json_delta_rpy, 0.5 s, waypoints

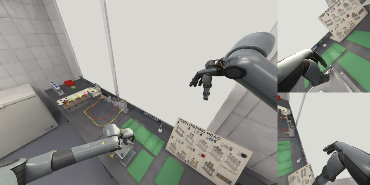R 531 -276 598, 0 0 -100, 100 0 0, 96, tips 17 -13 122, 29 106 123, 6 107 125, -18 107 121. L 503 84 171, -1 0 -100, -68 74 1, 11, tips 17 -27 124, 25 -65 125, 6 -44 75, -13 -40 66. Base. Camera 140 2 835, 83 3 -55, 4 -100 0

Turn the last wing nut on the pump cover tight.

{"right": {"position": {"x": -0.6, "y": 0.5, "z": 0.2}}, "left": {"position": {"x": 8.7, "y": -8.5, "z": -10.7}, "rotation": {"roll": 0.0, "pitch": -0.5, "yaw": 0.6}, "thumb": {"thumb_x": -0.9, "thumb_y": -0.1, "thumb_z": -0.6}, "index": {"index_x": -0.4, "index_y": 0.4, "index_z": -0.3}, "middle": {"middle_x": 0.0, "middle_y": 0.0, "middle_z": 0.1}, "ring": {"ring_x": 0.0, "ring_y": 0.4, "ring_z": -0.7}}, "base": {"forward": -0.1, "left": 0.0, "turn_left": 0.0}}
